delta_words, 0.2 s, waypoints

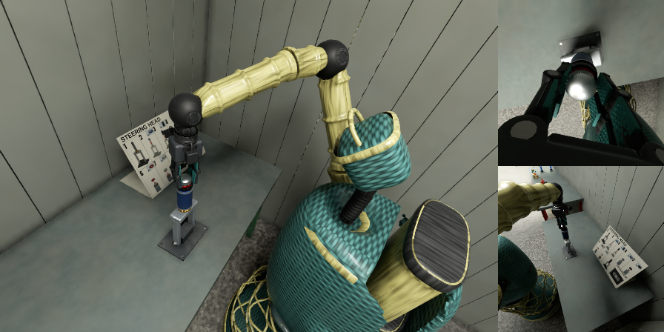R -101 545 534, -1 100 -1, 83 1 56, 37. Camera 887, 12 65 75, 98 -18 0

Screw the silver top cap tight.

R left 1 up 2 near 2 cw 26 close 9
